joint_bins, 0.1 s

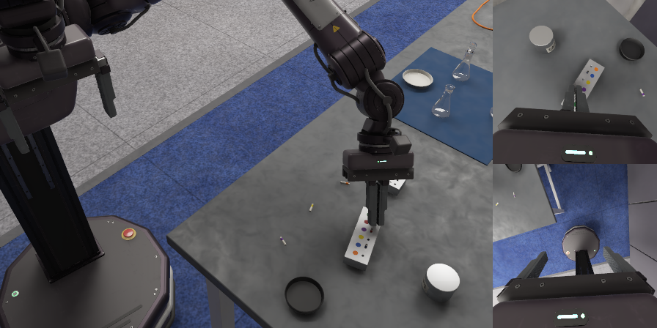R joints 148 3 -102 89 -84 58 173, 373 51 294, 0 0 -100, 0 -100 0, 110. L joints -46 121 16 79 -19 32 91, 615 451 40, 48 -31 -82, -54 -84 0, 3. Torso joints 639. Camera 896 -31 715, -56 40 -72, 58 81 0

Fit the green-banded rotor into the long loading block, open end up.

128 128 128 128 128 128 128 255 130 128 127 129 127 129 128 0 128
